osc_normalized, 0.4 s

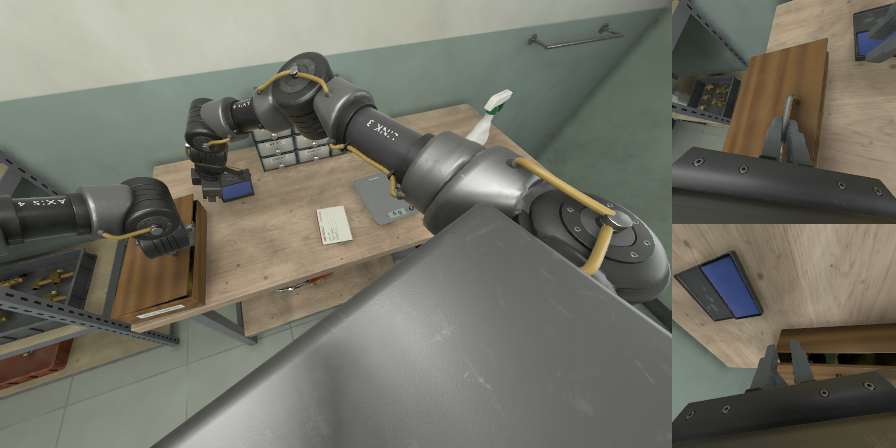R 714 -14 1018, 35 26 -90, -91 34 -26, 20. L 631 123 1025, 68 17 -72, -29 -83 -47, 9. Base. Camera 108 -42 1558, 46 -33 -83, -59 -81 0

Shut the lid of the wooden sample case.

[0.000, 0.000, 0.000, 0.000, 0.000, 0.000, 0.64, -0.007, -0.014, -0.057, 0.096, -0.037, -0.011, 1.00, 0.000, 0.000, 0.000]
